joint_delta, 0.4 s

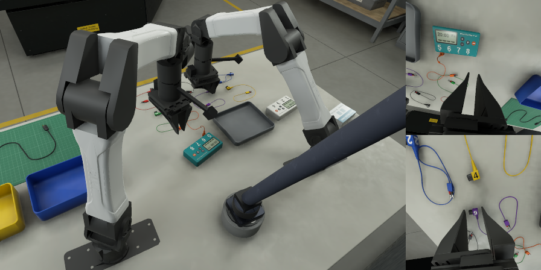R joints 24 43 71 65 91 -67, 476 -165 13, 2 0 -100, -100 -1 -2, 34. L joints 45 14 95 71 91 61, 257 53 96, 2 1 -100, -27 96 1, 18. Camera -215 253 631, 59 -34 -73, -44 -89 6

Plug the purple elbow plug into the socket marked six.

R501493514495499498474
